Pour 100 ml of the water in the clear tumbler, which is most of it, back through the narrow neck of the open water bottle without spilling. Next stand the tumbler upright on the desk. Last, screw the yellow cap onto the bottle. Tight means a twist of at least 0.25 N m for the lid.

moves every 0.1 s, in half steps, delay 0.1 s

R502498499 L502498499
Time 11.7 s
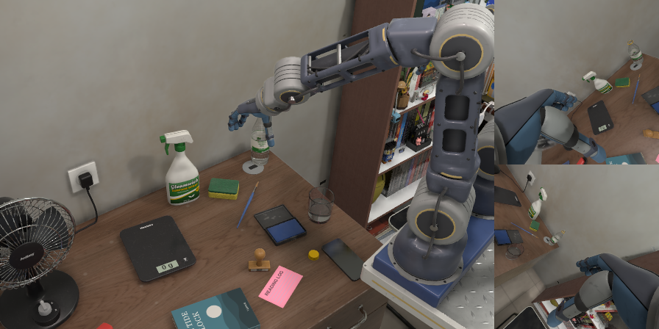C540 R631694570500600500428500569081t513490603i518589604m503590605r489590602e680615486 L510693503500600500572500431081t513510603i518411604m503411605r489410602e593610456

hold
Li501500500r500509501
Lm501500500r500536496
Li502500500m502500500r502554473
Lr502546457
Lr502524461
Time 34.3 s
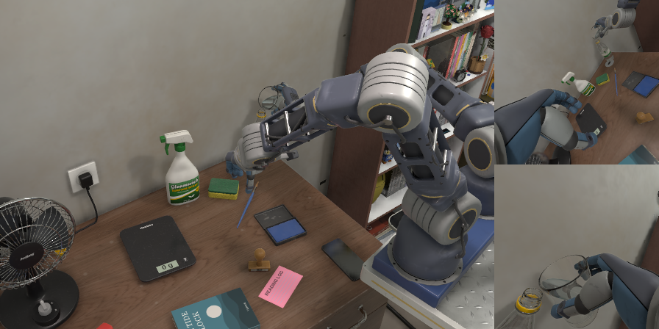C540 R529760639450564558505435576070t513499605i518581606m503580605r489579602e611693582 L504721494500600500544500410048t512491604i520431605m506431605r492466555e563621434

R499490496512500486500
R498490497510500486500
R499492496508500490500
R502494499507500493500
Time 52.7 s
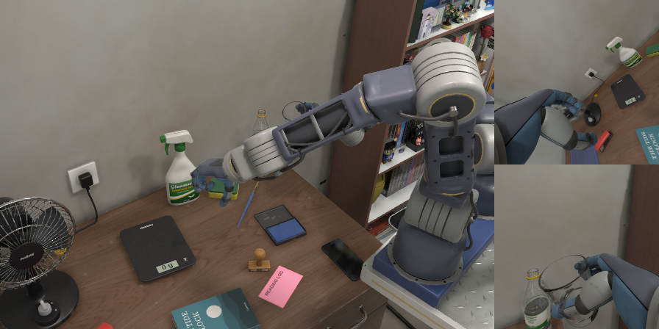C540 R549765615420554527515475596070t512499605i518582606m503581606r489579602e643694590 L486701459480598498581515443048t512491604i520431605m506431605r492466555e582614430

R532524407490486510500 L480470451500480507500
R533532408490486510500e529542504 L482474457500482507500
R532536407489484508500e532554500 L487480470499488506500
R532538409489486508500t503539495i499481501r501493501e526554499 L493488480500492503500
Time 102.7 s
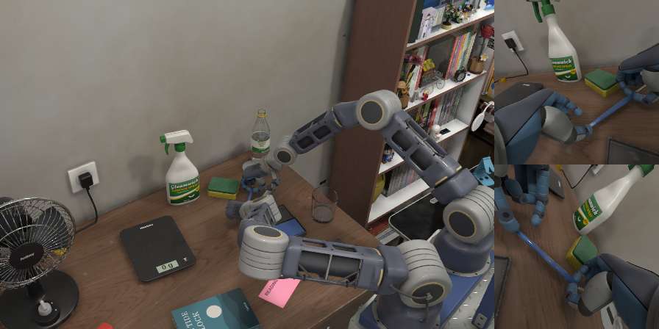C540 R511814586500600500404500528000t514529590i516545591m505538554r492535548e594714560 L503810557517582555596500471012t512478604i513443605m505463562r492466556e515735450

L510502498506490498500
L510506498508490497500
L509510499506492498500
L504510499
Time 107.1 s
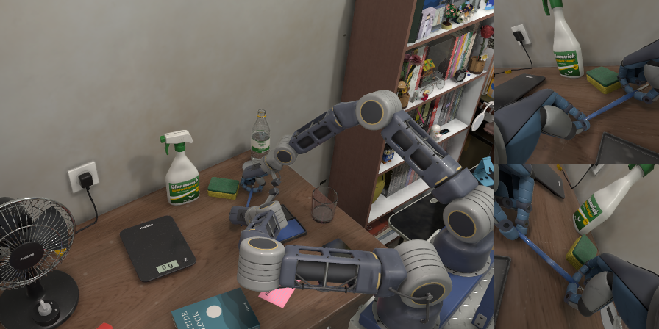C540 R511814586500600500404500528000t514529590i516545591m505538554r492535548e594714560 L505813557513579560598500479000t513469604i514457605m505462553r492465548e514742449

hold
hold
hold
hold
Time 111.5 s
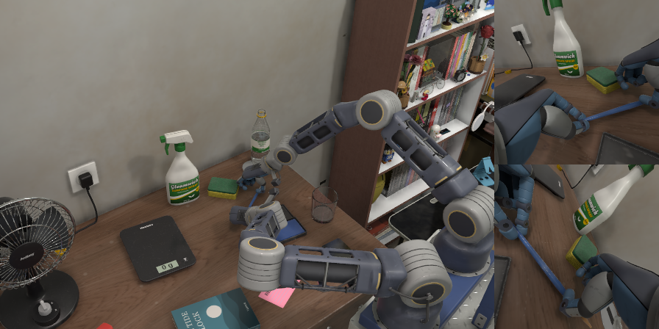C540 R511814586500600500404500528017t514519591i514560591m505537561r492534554e594714560 L505813557513579560598500479000t512469604i514457605m505462553r492464547e514742449

hold
R503492500
R502486503
R507474507
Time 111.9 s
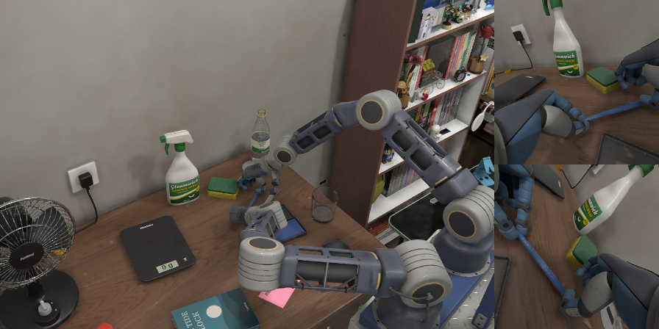C540 R511813586500600500404500528017t514519591i514560591m505536562r492534555e595714560 L505813557513579560598500479000t512469604i514457605m505462553r492464547e514742449

R512460511
R524446517
R535436522
R547428526 L503494500
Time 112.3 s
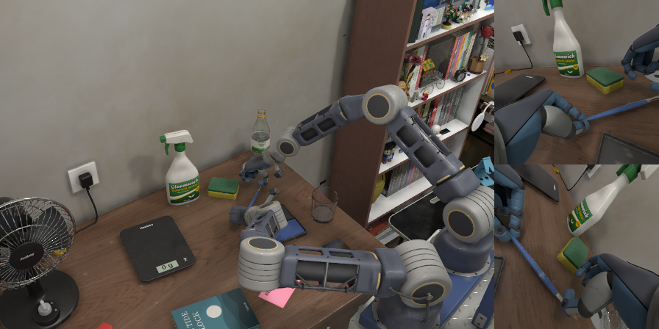C540 R515804589500600500404500528017t514519591i514560591m505536562r492534555e602707562 L505813557513579560598500479000t512469604i514457605m505462553r492464547e514742449

R554422525500502500500 L503488500
R559422525500504500500 L502476499
R561422521500504500500 L502468499e503478498
R562422522500504500500 L502464499e504474499
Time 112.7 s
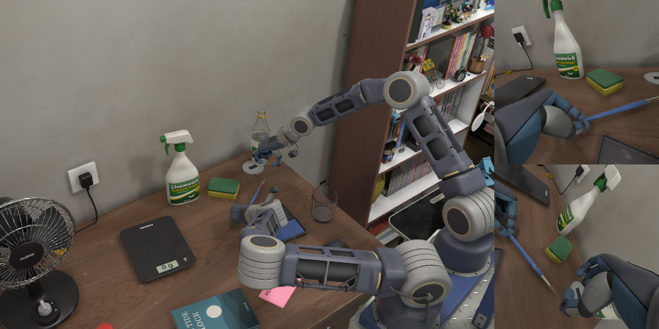C540 R525790594500600500404500529017t514519591i514560591m505536562r492534555e613698562 L505811557513579560598500479000t512469604i514457605m505462553r492464547e515740449

R561422521499504498500 L500466500e504474499
R559428518499504498500 L500472500e503480498
R552438515500504500500 L502482499
R538454512 L502490499
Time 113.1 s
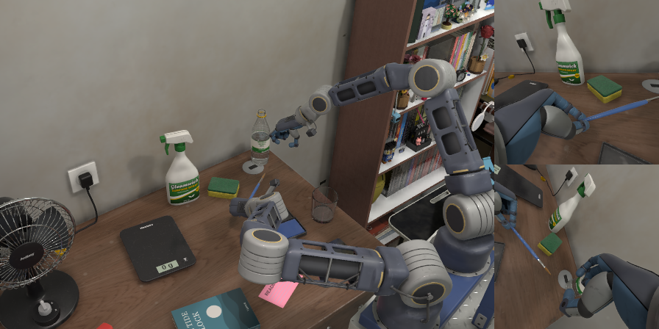C540 R539772599500600500406500533017t514519591i514560591m505536562r492534555e629687559 L505804557513579560598500479000t512469604i514457605m505462553r492464547e516734448

R525470507
R512484504
hold
hold
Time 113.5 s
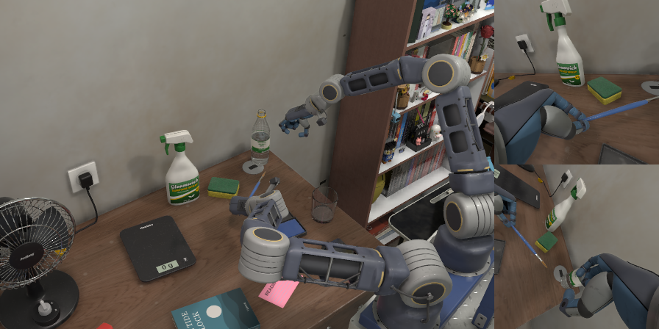C540 R543766601500600500406500533017t514519591i514560591m505536562r492534555e633685559 L505803557513579560598500479000t512469604i514457605m505462553r492464547e516734448

hold
hold
Lt504482493r500499500
hold
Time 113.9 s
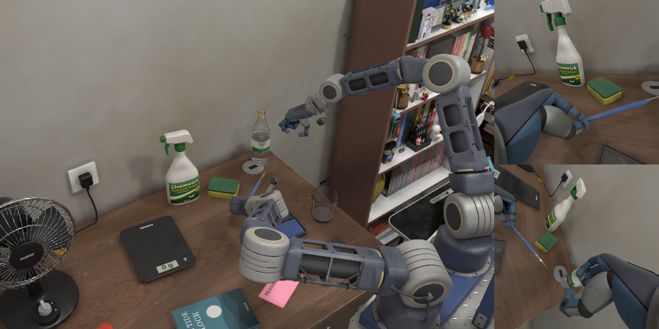C540 R543767601500600500406500533017t514519591i514560591m505536562r492534555e633685559 L505803557513579560598500479000t512469604i514457605m505462553r492464547e516734448

hold
hold
hold
hold
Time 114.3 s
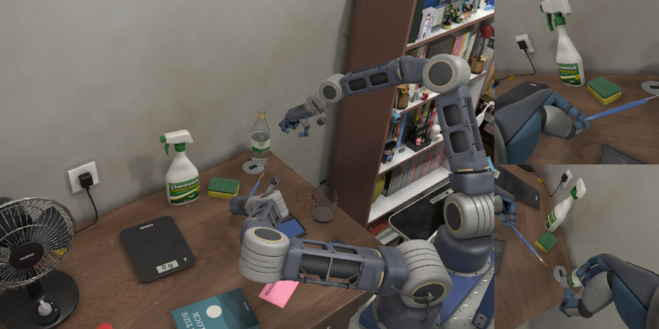C540 R543767601500600500406500533017t514519591i514560591m505536562r492534555e633685559 L505803557513579560598500479000t512469604i514457605m505462553r492463547e516734448

hold
hold
hold
hold
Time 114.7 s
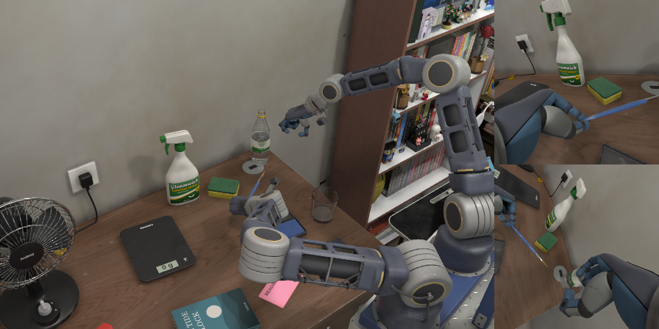C540 R543767601500600500406500533017t514519591i514560591m505536562r492534555e633685559 L505803557513579560598500479000t512469604i514457605m505462553r492463547e516734448

hold
hold
hold
hold
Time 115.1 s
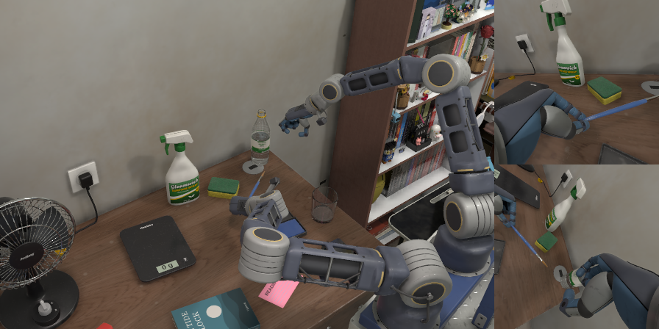C540 R543767601500600500406500533017t514519591i514560591m505536562r492534555e633685559 L505803557513579560598500479000t512469604i514457605m505462553r492463547e516734448

hold
hold
hold
hold
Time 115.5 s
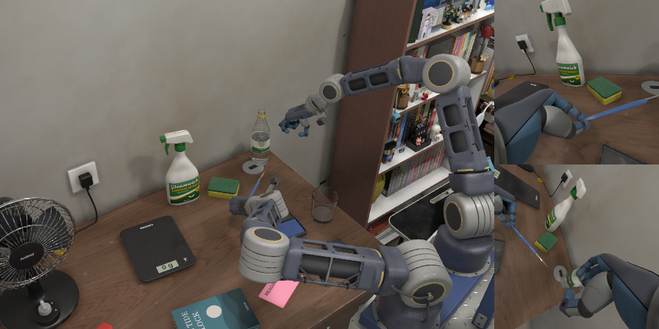C540 R543767601500600500406500533017t514519591i514560591m505536562r492534555e633685559 L505803557513579560598500479000t512469604i514457605m505462553r492463547e516734448

hold
hold
hold
hold
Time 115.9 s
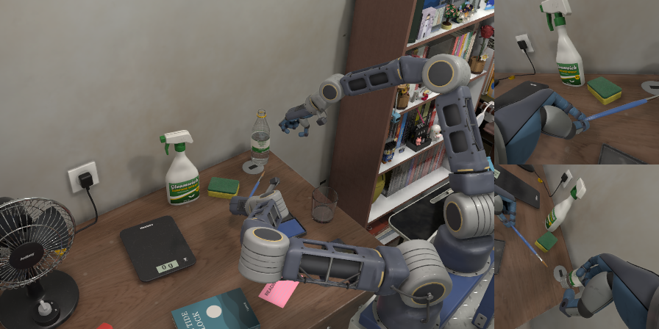C540 R543767601500600500406500533017t514519591i514560591m505536562r492534555e633685559 L505803557513579560598500479000t512469604i514457605m505462553r492463547e516734448

hold
hold
hold
hold
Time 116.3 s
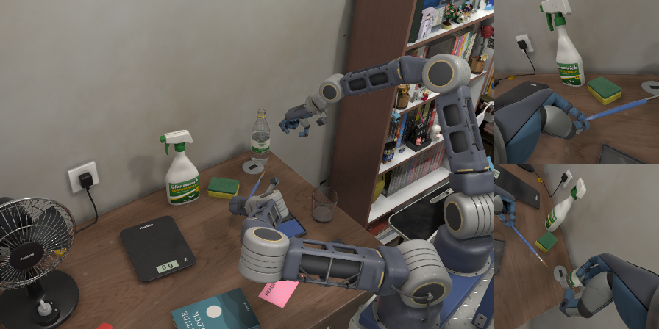C540 R543767601500600500406500533017t514519591i514560591m505536562r492534555e633685559 L505803557513579560598500479000t512469604i514457605m505462553r492463547e516734448

hold
hold
hold
hold
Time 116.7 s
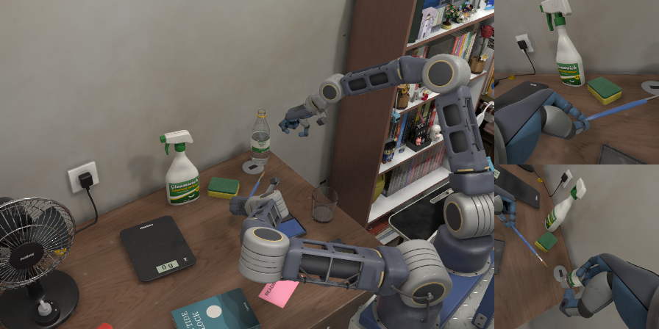C540 R543767601500600500406500533017t514519591i514560591m505536562r492534555e633685559 L505803557513579560598500479000t512469604i514457605m505462553r492463547e516734448

hold
Lt505482493
hold
hold
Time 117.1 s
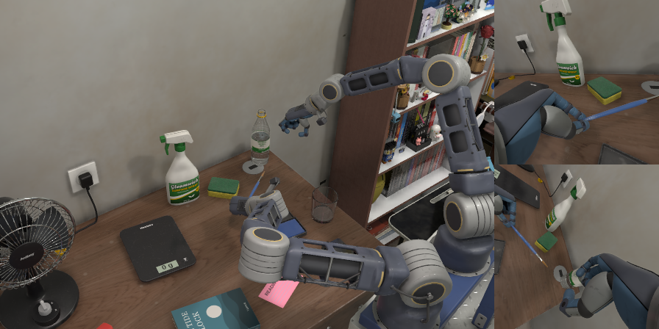C540 R543767601500600500406500533017t514519591i514560591m505536562r492534555e633685559 L505803557513579560598500479000t513469604i514457605m505462553r492463547e516734448

hold
hold
hold
hold
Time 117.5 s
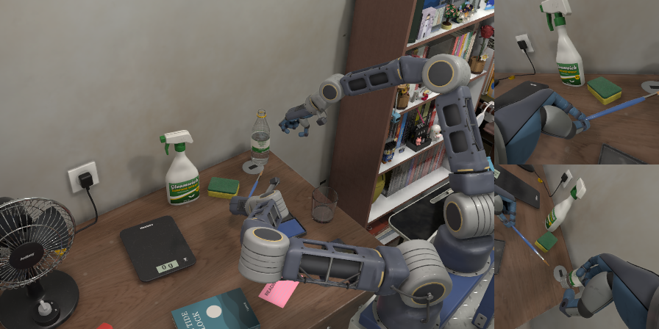C540 R543767601500600500406500533017t514519591i514560591m505536562r492534555e633685559 L505803557513579560598500479000t513469604i514457605m505462553r492463547e516734448

hold
hold
hold
hold
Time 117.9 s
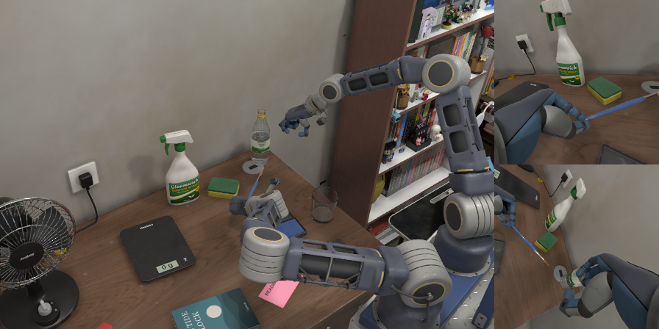C540 R543767601500600500406500533017t514519591i514560591m505536562r492534555e633685559 L505803557513579560598500479000t513469604i514457605m505462553r492463547e516734448

hold
L500496497500500503500
L496490491498500504500
L490484482496500505500
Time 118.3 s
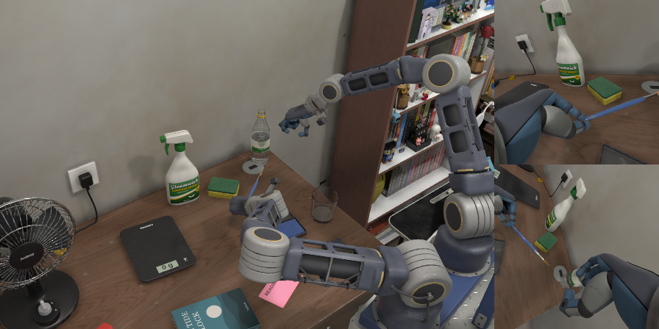C540 R543767601500600500406500533017t514519591i514560591m505536562r492534555e633685559 L505803557513579560598501479000t513469604i514457605m505462553r492463547e516733448

L479472471492498510500
L470460457488498514500
L463452448485498518500e523432474
L460448443484498519500e527436472
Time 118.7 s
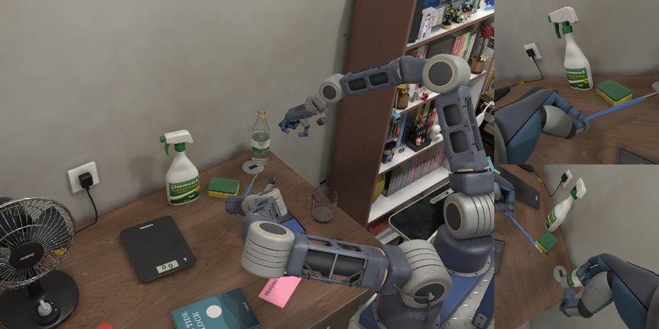C540 R543767601500600500406500533017t514519591i514560591m505536562r492534555e633685559 L499796549505584554598507480000t513469604i514457605m505462553r492463547e520721444

L460448443484498519500e530436477
L460448443484496519500e532436480
L458452444482496520500e532444483
L454454449483498521500
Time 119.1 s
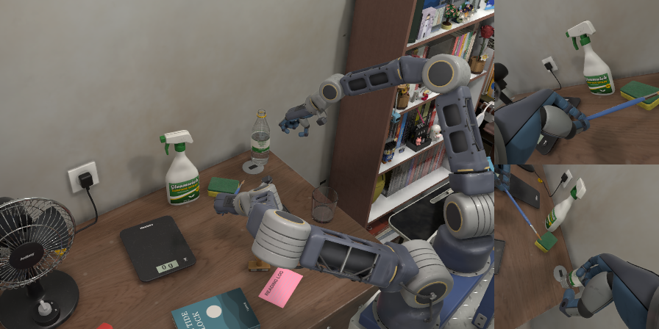C540 R543767601500600500406500533017t514519591i514560591m505536562r492534555e633685559 L490787538493589545596517480000t513469604i514457605m505462553r492463547e525711439

L452462456483498521500
L450470464482496523500
L448476468480496524500e510482510
L446478472480496524500e505490511
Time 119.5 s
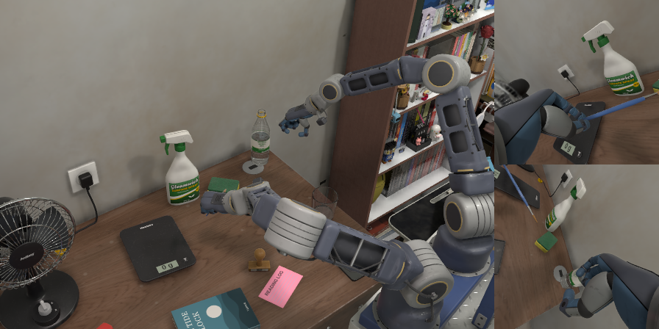C540 R543767601500600500406500533017t514519591i514560591m505536562r492534555e633685559 L478779527476592531592532479000t513469604i514457605m505462553r492463547e531701439

L446480472480496524500e502494513
L446478472480496524500e500496514
L445478470480496524500
L444480473482496523500
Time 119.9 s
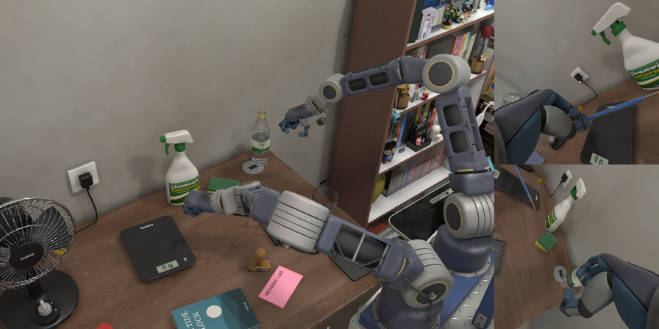C540 R543766601500600500406500533017t514519591i514560591m505536562r492534555e633685559 L467775522461590518587543476000t513469604i514457605m505462553r492463547e531700441

L444482473482498523500
L445482470480498524500
L446482472480496524500e490514510
L444486476481496525500
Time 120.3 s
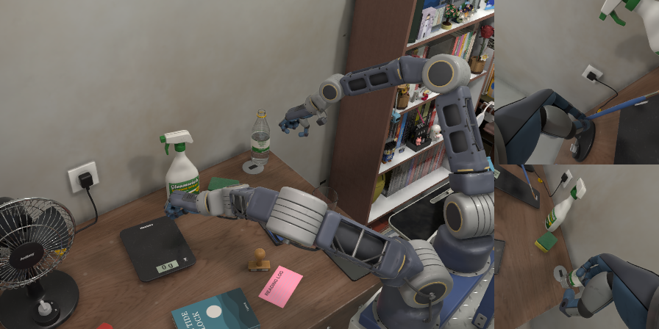C540 R543767601500600500406500533017t514519591i514560591m505536562r492534555e633685559 L452771514444582502578554469000t513469604i514457605m505462553r492463547e530701444

L442492480481496525500t503482493
L441496485480496524500
L442500490480496524500
L441504492480498524500e474544523
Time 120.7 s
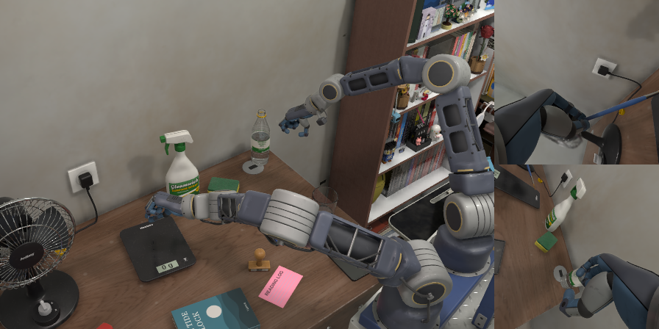C540 R543767601500600500406500533017t514519591i514560591m505536562r492534555e633685559 L440769511431572490570562464000t513469604i514457605m505462553r492463547e527705447

L439506494480498524500e473550521
L437506493480496524500
L435506494482496523500
L433506495482496523500
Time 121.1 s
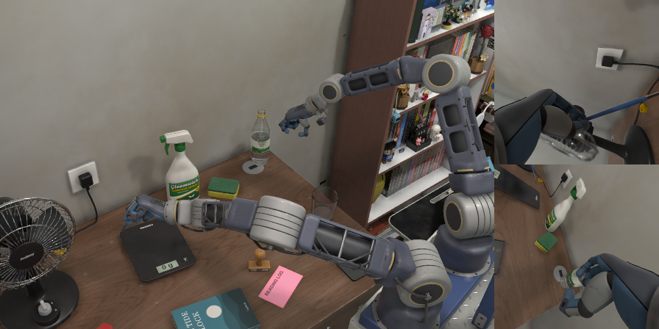C540 R543767601500600500406500533017t514519591i514560591m505536562r492534555e633685559 L424770509419554477558567455000t513469604i514457605m505462553r492463547e521718455

L427508497482498523500
L425510501483498521500
L426512503485498520500
L432510504485498518500
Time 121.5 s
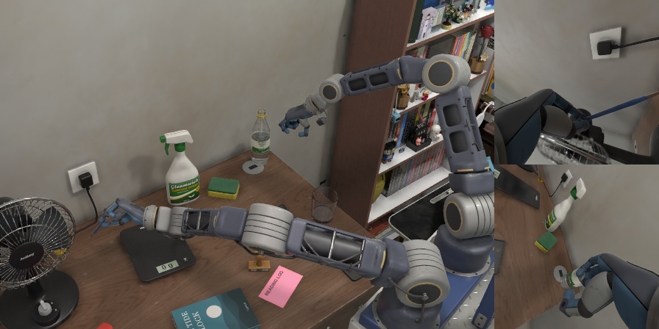C540 R543767601500600500406500533017t514519591i514560591m505536562r492534555e633685559 L407772508412537470548570447000t513469604i514457605m505462553r492463547e517734464

L448506502490498514500
L470502502494500509500
L487500499
hold
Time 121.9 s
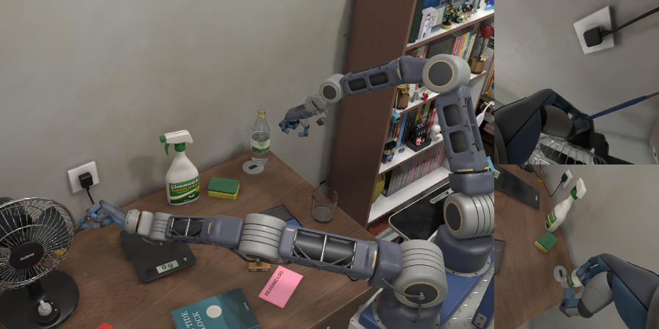C540 R543767601500600500406500533017t514519591i514560591m505536562r492534555e633685559 L398774509410528467543570442000t513469604i514457605m505462553r492463547e516745470

hold
hold
hold
hold
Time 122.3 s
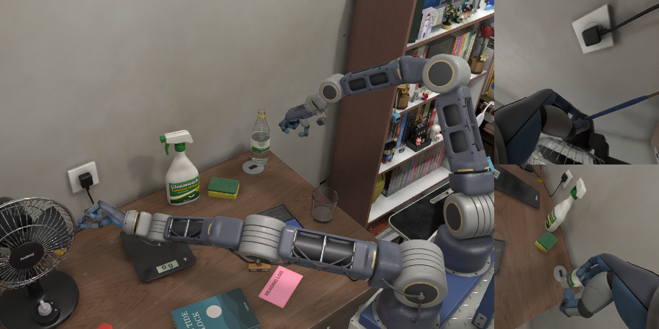C540 R543767601500600500406500533017t514519591i514560591m505536562r492534555e633685559 L397774509410527467542570442000t513469604i514457605m505462553r492463547e516746470

hold
L503496500
hold
hold
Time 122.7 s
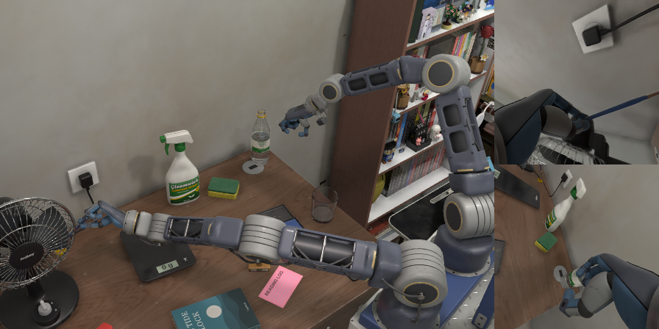C540 R543767601500600500406500533017t514519591i514560591m505536562r492534555e633685559 L397774509410527467542570442000t513469604i514457605m505462553r492463547e516746470

hold
hold
hold
hold
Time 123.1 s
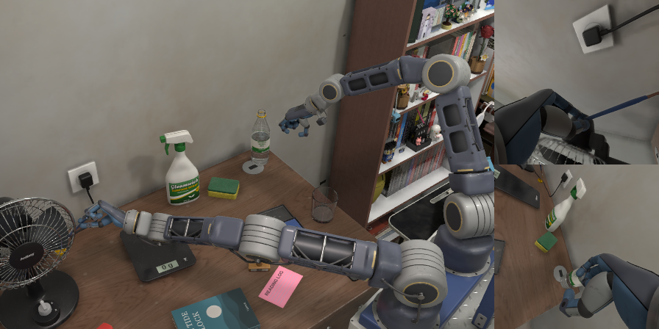C540 R543767601500600500406500533017t514519591i514560591m505536562r492534555e633685559 L397773509410527467542570442000t513469604i514457605m505462553r492463547e516746470

hold
hold
hold
hold
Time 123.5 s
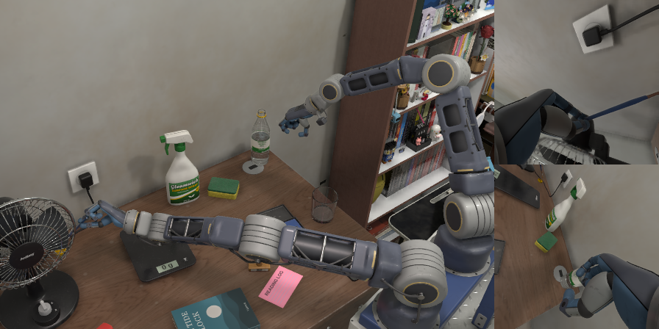C540 R543767601500600500406500533017t514519591i514560591m505536562r492534555e633685559 L397774509410527467542570442000t513469604i514457605m505462553r492463547e516746470

hold
hold
hold
hold
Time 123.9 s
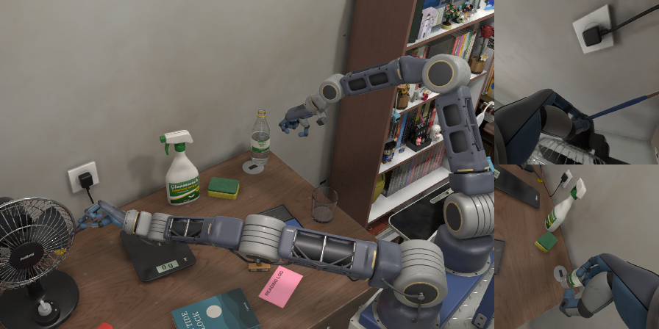C540 R543767601500600500406500533017t514519591i514560591m505536562r492534555e633685559 L397774509410527467542570442000t513469604i514457605m505462553r492463547e516746470

L498500494
L496504491
L492510489
L491512487
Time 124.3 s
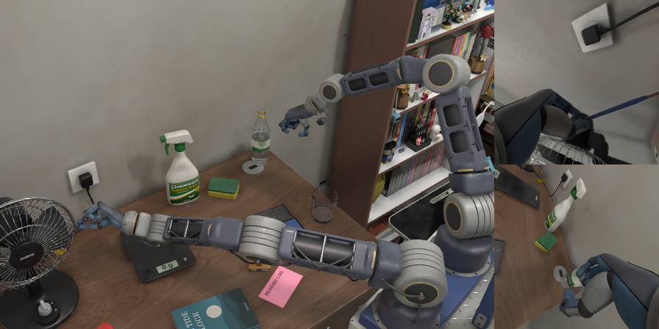C540 R543767601500600500406500533017t514519591i514560591m505536562r492534555e633685559 L396774508410527467542570442000t513469604i514457605m505462553r492463547e516748471

L493514490
L495512493
L500514497
L502512499
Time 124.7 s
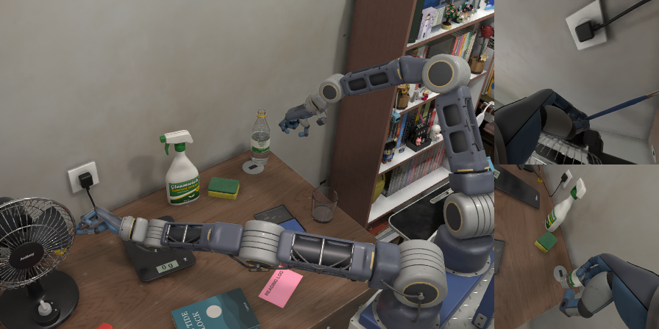C540 R543767601500600500406500533017t514519591i514560591m505536562r492534555e633685559 L395778506410527467543570442000t513469604i514457605m505462553r492463547e516752471

L502508499
L502508499
hold
hold
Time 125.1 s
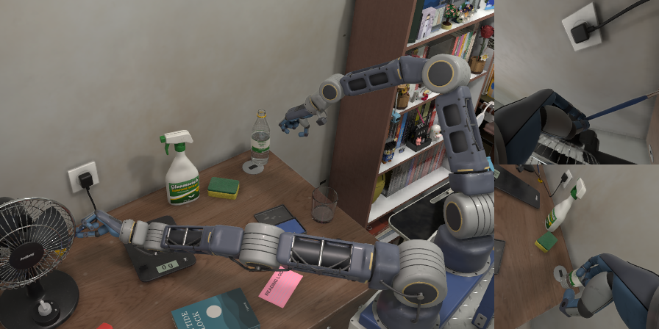C540 R543767601500600500406500533017t514519591i514560591m505536562r492534555e633685559 L395781506410527467543570442000t513469604i514457605m505462553r492463547e516754472

hold
hold
hold
hold
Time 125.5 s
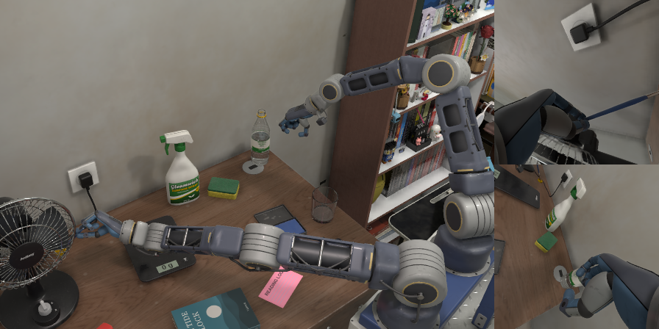C540 R543767601500600500406500533017t514519591i514560591m505536562r492534555e633685559 L394780506410527467542570442000t513469604i514457605m505462553r492463547e516754472

hold
hold
hold
hold
